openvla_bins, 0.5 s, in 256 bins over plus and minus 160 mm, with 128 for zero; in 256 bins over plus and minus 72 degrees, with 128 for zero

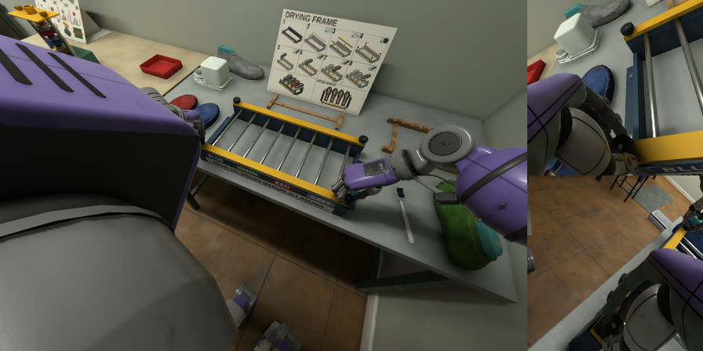R 221 59 498, 1 54 84, -99 -11 8, 18, tips 9 28 124, 24 59 125, 6 62 125, -10 41 58. L -207 -113 609, -1 54 84, -3 84 -54, 17, tips 21 -28 125, 24 -63 125, 6 -58 124, -10 -41 58. Base. Head 40 57. Camera 542, 0 -54 -84

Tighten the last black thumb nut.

128 128 128 129 156 172 5 130 130 126 128 127 127 128 126 127 128 128 128 128 129 128 128 156 172 0 125 123 126 128 132 126 128 130 128 128 127 127 128 128 128 128 128
